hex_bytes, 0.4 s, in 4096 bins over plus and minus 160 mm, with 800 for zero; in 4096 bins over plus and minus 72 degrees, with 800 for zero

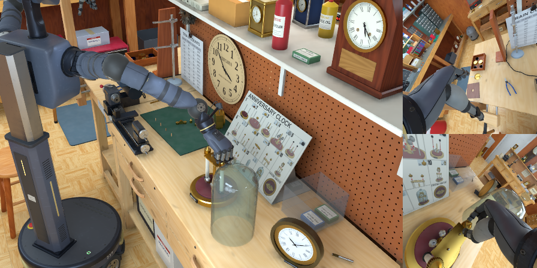R 81 933 1262, 0 100 0, 77 0 -64, 9, tips 15 29 124, 15 63 126, 7 44 64, -10 41 57, -21 40 52. L -581 655 2196, 0 100 0, -48 0 -88, 96, tips 15 12 123, 21 -106 124, 4 -106 125, -13 -107 122, -28 -104 102. Base. Camera 1111, 0 54 84, 100 0 0

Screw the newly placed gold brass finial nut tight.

7EF8017FF808804C8EFFF8008008008008008008008008007F48087F77FA8107F3800800800800800800000800800800800800800800800800800800800800800800800800800
